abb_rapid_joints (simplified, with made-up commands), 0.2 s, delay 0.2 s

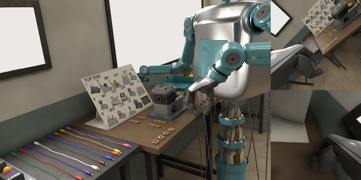R joints -8 28 39 81 45 -57 -29, 328 -594 -1, 0 0 -100, 97 -26 0, 4, tips 17 33 106, 18 61 108, 7 44 67. L joints 32 72 -38 120 83 -56 -18, 391 269 190, 0 0 -100, -57 82 0, 18, tips 15 -30 124, 21 -63 126, 4 -63 126. Torso joints 424. Base. Camera 860 903 498, -34 -90 -26, -92 37 -10
T_ROB_R: MoveAbsJ [-7.7,27.5,39.3,81.4,44.6,-57.0,-28.7], v10, fine, tool0;
T_ROB_R: g_MoveTo 4.0;
T_ROB_R: Set_thumb [17.4,33.3,106.1];
T_ROB_R: Set_index [18.0,60.6,107.8];
T_ROB_R: Set_middle [6.6,43.9,67.5];
T_ROB_L: MoveAbsJ [32.2,71.8,-38.4,120.1,83.3,-55.8,-18.4], v10, fine, tool0;
T_ROB_L: g_MoveTo 18.2;
T_ROB_L: Set_thumb [15.0,-30.0,124.2];
T_ROB_L: Set_index [20.8,-62.9,125.7];
T_ROB_L: Set_middle [3.7,-63.5,125.5];
Set_torso [424.3];
Set_base [0.0,0.0,0.0];

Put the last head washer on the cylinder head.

T_ROB_R: MoveAbsJ [-9.6,29.3,41.1,89.0,44.4,-63.1,-23.6], v200, fine, tool0;
T_ROB_R: g_MoveTo 0.0;
T_ROB_R: Set_thumb [18.3,36.1,105.1];
T_ROB_R: Set_index [19.0,57.6,106.7];
T_ROB_R: Set_middle [6.6,43.9,66.5];
T_ROB_L: g_MoveTo 18.6;
T_ROB_L: Set_thumb [15.0,-30.1,124.2];
T_ROB_L: Set_index [20.8,-63.1,125.7];
T_ROB_L: Set_middle [3.7,-64.4,125.6];
Set_base [0.0,-0.1,0.0];
